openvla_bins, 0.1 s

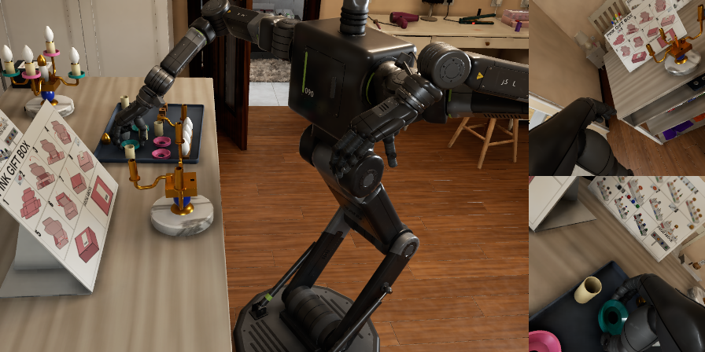R -420 -102 1586, -5 85 52, -94 13 -31, 49, tips 15 15 124, 24 78 125, 6 80 125, -10 40 62, -21 39 56. L 187 -23 948, -6 85 52, 97 -7 23, 96, tips 15 12 123, 21 -106 124, 4 -106 125, -13 -107 122, -28 -104 102. Base. Camera 1652, 5 -85 -52

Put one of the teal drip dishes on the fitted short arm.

130 120 118 128 128 128 92 129 129 128 128 128 128 128 129 128 128 128 126 127 128 127 128 128 128 128 128 128 255 128 128 128 128 128 128 128 128 128 128 128 128 128 128 128 128 128 128
